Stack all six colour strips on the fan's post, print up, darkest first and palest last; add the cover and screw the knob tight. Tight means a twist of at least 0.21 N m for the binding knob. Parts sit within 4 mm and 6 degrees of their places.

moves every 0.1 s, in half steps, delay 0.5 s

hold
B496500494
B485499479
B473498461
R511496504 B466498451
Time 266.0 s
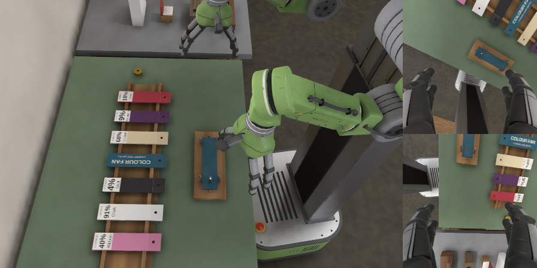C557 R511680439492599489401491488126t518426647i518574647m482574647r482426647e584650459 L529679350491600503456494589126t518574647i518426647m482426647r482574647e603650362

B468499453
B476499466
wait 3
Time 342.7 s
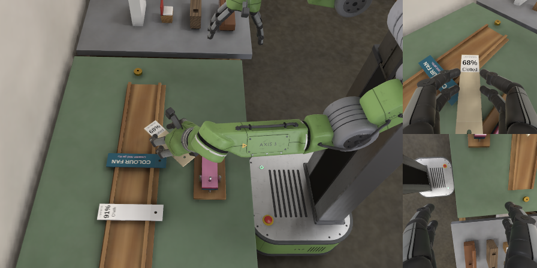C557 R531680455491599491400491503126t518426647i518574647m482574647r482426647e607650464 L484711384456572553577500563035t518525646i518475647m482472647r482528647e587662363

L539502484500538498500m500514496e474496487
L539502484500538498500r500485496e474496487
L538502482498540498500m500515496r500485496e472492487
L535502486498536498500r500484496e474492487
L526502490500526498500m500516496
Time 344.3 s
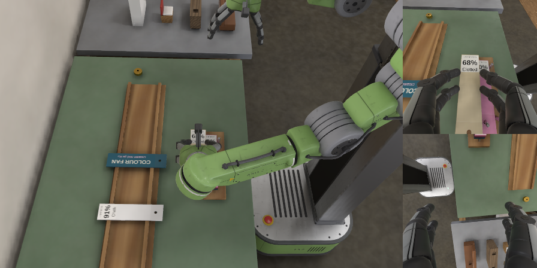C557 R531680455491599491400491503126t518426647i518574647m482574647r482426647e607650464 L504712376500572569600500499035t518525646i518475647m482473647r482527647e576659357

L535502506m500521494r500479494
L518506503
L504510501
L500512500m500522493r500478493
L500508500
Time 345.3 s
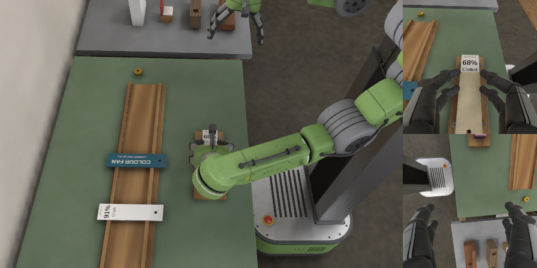C557 R531680455491599491400491503126t518426647i518574647m482574647r482426647e607650464 L512714377500572569600500499035t518525646i518475647m482473647r482527647e584660360

L504502501
L503502505m500525492
L503502505
L500502502m500525491r500475492
L500502500m500526491
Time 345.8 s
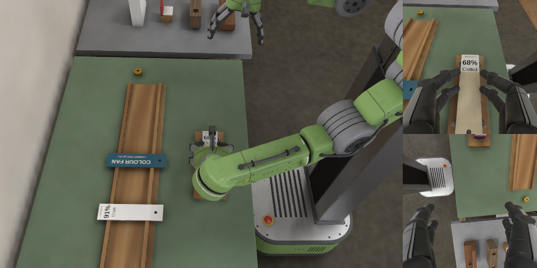C557 R531680455491599491400491503126t518426647i518574647m482574647r482426647e607650464 L513715377500572569600500499035t518525646i518475647m482473647r482527647e584660360

hold
Lr500474491
Lm500526491
Lm500527491
L502500500m500527490r500473491
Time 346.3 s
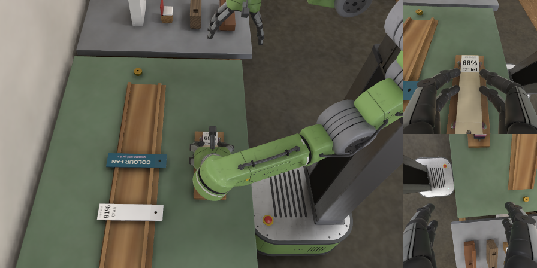C557 R531680455491599491400491503126t518426647i518574647m482574647r482426647e607650464 L513716377501572569600500499035t518525646i518475647m482473647r482527647e584660360

L502508500
L502520500m500528490
L502520500r500472490
L502512500
L502502500500500500500
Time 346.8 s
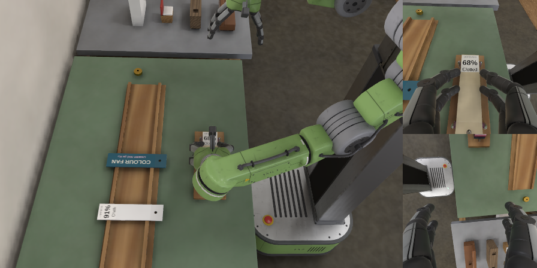C557 R531680455491599491400491503126t518426647i518574647m482574647r482426647e607650464 L513716377500572569600500499035t518525646i518475647m482473647r482527647e584660360

L502500500m500529489r500471490
Lt500501500i500499500m500528490r500472490
Lt500507500i500493500m500522491r500478492
Lt500512500i500488500m500516493r500484493
Lt500515500i500485500m500509495r500491495
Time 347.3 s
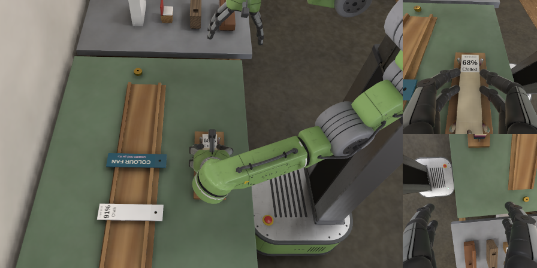C557 R531680455491599491400491503126t518426647i518574647m482574647r482426647e607650464 L513720377501572569600500499035t518525646i518475647m482473647r482527647e584662360

Lm500506496r500494496
Lm500504498r500496498
Lm500501499r500498499
Lm500499500r500501500
Lm500496501r500503501
Lm500494501r500506501
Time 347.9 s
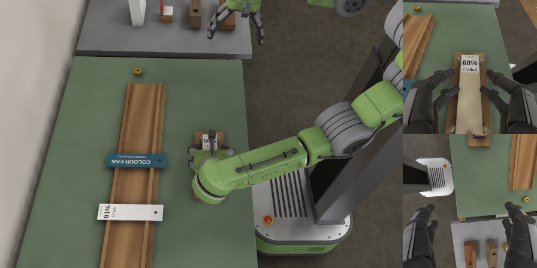C557 R531680455491599491400491503126t518426647i518574647m482574647r482426647e607650464 L513720377501572569600500499061t518539647i518462647m482473645r482528645e584662360

Lm500492502r500508501
Lm500491502r500510501
Lm500492501r500508501
hold
hold
L502484500
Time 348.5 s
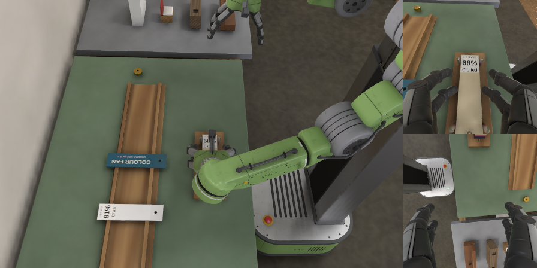C557 R531680455491599491400491503126t518426647i518574647m482574647r482426647e607650464 L513720377501572569600500499068t518542646i518459647m482466645r482534645e584662360

L502460500
L491450490500492500500
L477460480500478500500
L465476470500468500500
L461490467500462500500
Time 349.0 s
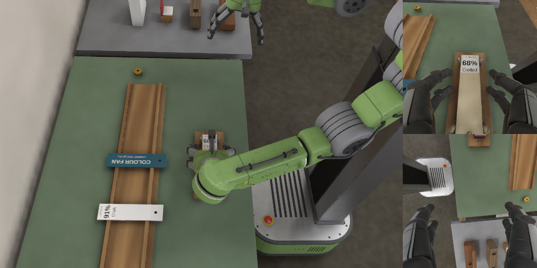C557 R531680455491599491400491503126t518426647i518574647m482574647r482426647e607650464 L513720377501572569600500499068t518542646i518459647m482458646r482541646e584662360

L457498464500462500500
L459500467500462500500
L457498466500462500500
L457498466500460502500
L459500467500460502500
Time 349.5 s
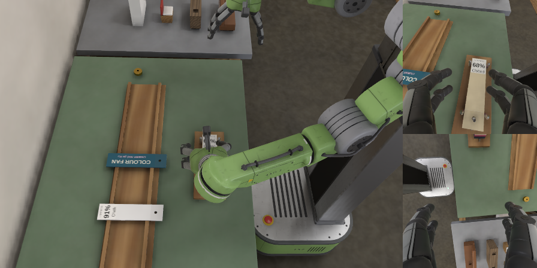C557 R531680455491599491400491503126t518426647i518574647m482574647r482426647e607650464 L507711373489572568599500515068t518542646i518459647m482458646r482542646e585659359

L459500467500460502500
L457498466498462502500
L457498466498460500500
L459500467500460500500
L459500469500460502500
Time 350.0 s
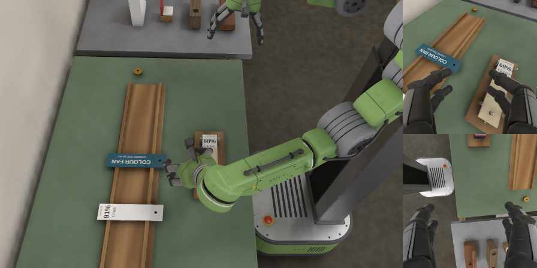C557 R531680455491599491400491503126t518426647i518574647m482574647r482426647e607650464 L494711363465572560586499551068t518542646i518458647m482458646r482542646e585661358

L459500469498460502500
L457500468498462502500
L457502468498462502500
L457504468500460502500
L457508468500460500500
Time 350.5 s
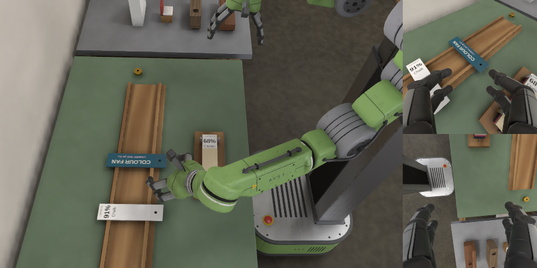C557 R531680455491599491400491503126t518426647i518574647m482574647r482426647e607650464 L483711355449572547567499575068t518542646i518458647m482458646r482542646e584661358

L457510468498460500500
L457512468498460500500
L456510470498460502500
L462508473498466502500
L471506479498472502500
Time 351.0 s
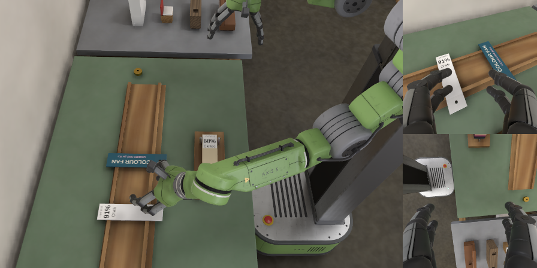C557 R531680455491599491400491503126t518426647i518574647m482574647r482426647e607650464 L469712345435572525535499594068t518542646i518458647m482458646r482542646e581662358

L482502487500482502500
L494502497500492500500
L502500500
hold
Lt500499500i500501500m500501500r500499500
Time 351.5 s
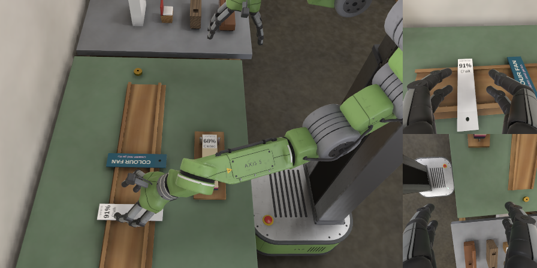C557 R531680455491599491400491503126t518426647i518574647m482574647r482426647e607650464 L458715337431572503504500600068t518542646i518458647m482458646r482542646e575661358

L502506500t500495500i500505500m500505500r500495500
L502518500
L502526498t500496500i500506500m500506500r500494500
L502526498t500485498i500522496m500522496r500478496
L502526500t500495499i500507499m500507499r500493499
L502524500t500503501i500495501m500496501r500505501
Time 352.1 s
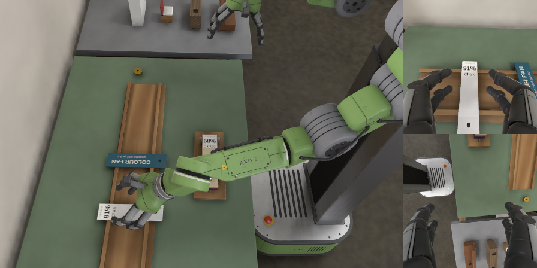C557 R531680455491599491400491503126t518426647i518574647m482574647r482426647e607650464 L457715336431572501501500600067t518542647i518459647m482458646r482541646e574661358

L502518500t500508501i500488502m500489502
Lm500492501r500509501
Li500497500r500503500
hold
Li500501500m500501500r500499500
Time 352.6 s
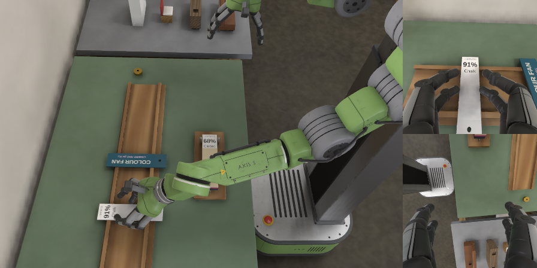C557 R531680455491599491400491503126t518426647i518574647m482574647r482426647e607650464 L457721336431572501501500600038t518529645i518475645m482475645r482525645e574662357

Lt500494500i500507500m500506500r500494500
Lt500488500i500511500m500511500r500488500
Lt500494499i500508498m500508498r500491498
Lt500482495i500526492m500526492r500474492
Lt500497500i500503500m500500501r500499500
Lt500491498i500512497m500516496r500483496
